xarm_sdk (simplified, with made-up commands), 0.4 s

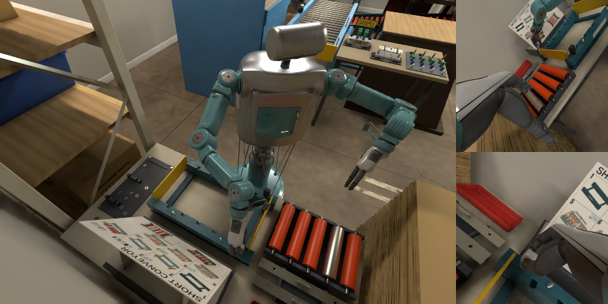R 689 -209 115, 11 16 -98, 91 -42 3, 14, tips 15 32 124, 21 61 125, 4 60 126. L 480 241 247, 0 0 -100, -70 71 0, 96, tips 15 12 123, 21 -106 124, 4 -106 125. Base. Camera 943 -273 941, -65 3 -76, 3 100 1
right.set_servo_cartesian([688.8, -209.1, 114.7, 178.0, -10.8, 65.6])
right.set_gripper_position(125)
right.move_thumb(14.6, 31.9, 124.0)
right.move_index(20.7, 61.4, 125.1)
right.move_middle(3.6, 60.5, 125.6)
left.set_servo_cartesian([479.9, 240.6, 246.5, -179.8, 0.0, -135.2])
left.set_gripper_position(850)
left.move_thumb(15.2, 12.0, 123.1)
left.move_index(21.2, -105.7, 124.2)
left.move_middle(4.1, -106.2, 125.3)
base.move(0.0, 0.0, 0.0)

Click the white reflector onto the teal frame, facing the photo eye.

right.set_servo_cartesian([688.8, -209.3, 103.8, 178.0, -10.8, 65.6])
right.set_gripper_position(5)
right.move_thumb(15.3, 54.9, 115.2)
right.move_index(19.9, 46.7, 119.9)
right.move_middle(4.4, 49.5, 120.7)
left.set_servo_cartesian([479.9, 240.8, 246.4, -179.8, 0.0, -135.2])
base.move(0.1, 0.1, 0.0)
